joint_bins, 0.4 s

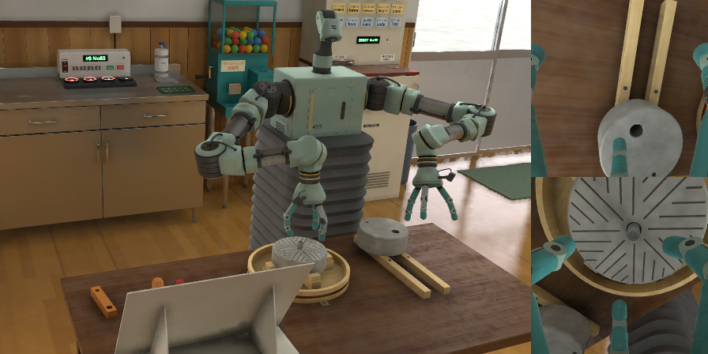R joints 64 50 -67 123 -150 120 14, 438 -229 138, 12 2 -99, -97 -22 -12, 93, tips 0 -55 147, 47 27 147, -47 27 147. L joints 84 44 -94 125 -149 89 10, 499 150 164, 43 -13 -89, 57 -73 38, 142, tips 0 82 147, 71 -41 147, -71 -41 147. Torso joints 366. Base. Camera 1938 -1102 958, -84 40 -36, 41 91 7

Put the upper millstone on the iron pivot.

121 117 126 148 117 126 167 255 128 114 128 140 135 128 117 135 128 126 130 131 114 163 119 100 255 128 128 128 128 128 128 128 128 128 128 128 128 128
